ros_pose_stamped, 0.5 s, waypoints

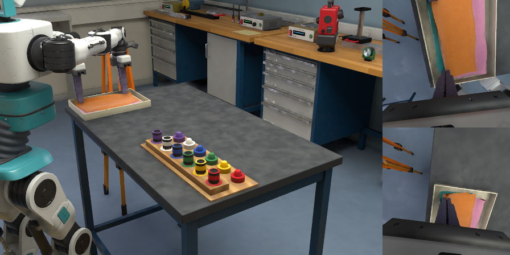R 614 -61 9, -4 -8 -100, -51 -86 9, 2. L 434 45 8, -4 -7 -100, -52 -85 8, 2. Base. Camera -960 -1214 628, 82 42 -39, 45 -89 -2
right_pose: {position: {x: 0.6137, y: -0.0608, z: 0.0093}, orientation: {x: 0.963, y: -0.264, z: -0.009, w: 0.044}}
right_gripper: {position: 0.0022}
left_pose: {position: {x: 0.4336, y: 0.0452, z: 0.0080}, orientation: {x: 0.962, y: -0.269, z: -0.010, w: 0.040}}
left_gripper: {position: 0.0025}
base: {forward: 0.0000, left: 0.0000, turn_left: 0.000}

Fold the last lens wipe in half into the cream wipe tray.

right_pose: {position: {x: 0.6006, y: -0.0820, z: 0.0421}, orientation: {x: 0.964, y: -0.265, z: -0.006, w: 0.022}}
right_gripper: {position: 0.0000}
left_pose: {position: {x: 0.4211, y: 0.0240, z: 0.0413}, orientation: {x: 0.963, y: -0.269, z: -0.008, w: 0.020}}
left_gripper: {position: 0.0045}
